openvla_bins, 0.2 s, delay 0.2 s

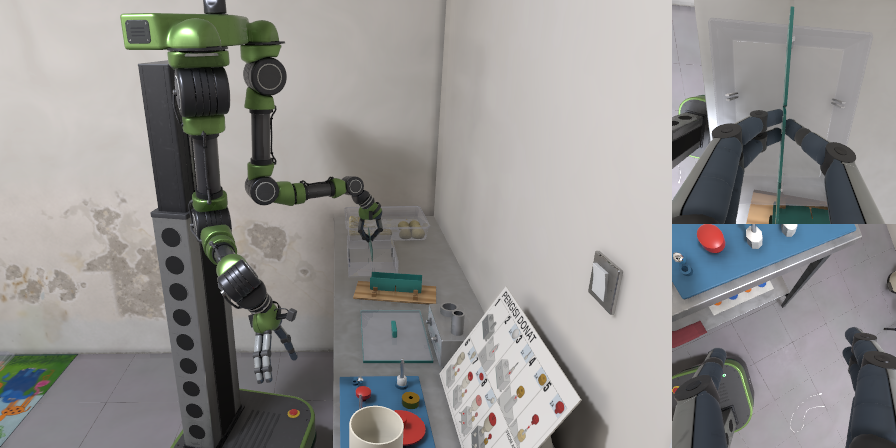R -136 337 1241, 26 97 0, -37 10 -92, 126, tips 0 -75 146, 12 74 147, -12 74 147. L 134 52 2039, 2 87 48, 100 -1 -3, 0, tips 0 7 145, 12 -8 146, -12 -7 146. Base. Camera 1672, -1 -93 -36

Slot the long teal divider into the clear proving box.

128 128 128 128 128 128 255 128 128 128 128 128 128 128 128 128 130 130 128 128 128 128 0 128 128 128 128 128 128 128 128 128 128 128 128
